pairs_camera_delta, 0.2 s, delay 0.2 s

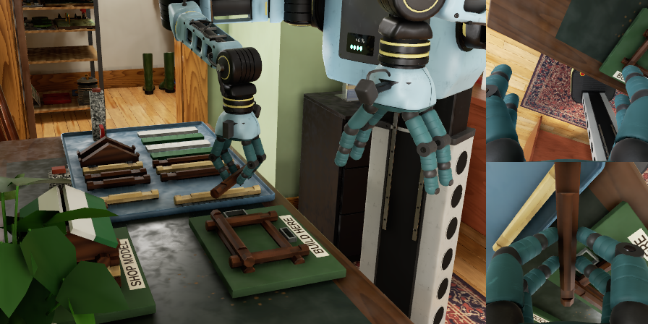R -12 24 1198, -2 93 36, 90 17 -40, 14, tips 19 -15 130, 19 16 131, -19 16 130, -19 -15 130. L 193 5 771, -1 94 35, -72 -25 64, 112, tips 19 66 131, 19 -66 131, -19 -66 131, -19 66 131. Base. Camera 527, 1 -94 -35

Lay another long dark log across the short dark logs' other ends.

R: position x=+60 y=+53 z=-104 rotation rx=+0.2 ry=-32.1 rz=-12.3 grip=-14 thumb thumb_x=+0 thumb_y=+11 thumb_z=-4 index index_x=+0 index_y=-18 index_z=-7 middle middle_x=+0 middle_y=-17 middle_z=-7 ring ring_x=+0 ring_y=+15 ring_z=-6 | L: position x=+1 y=+0 z=+0 rotation rx=+0.1 ry=+0.0 rz=+0.1 | base forward=+0 left=+0 turn_left=+0.0
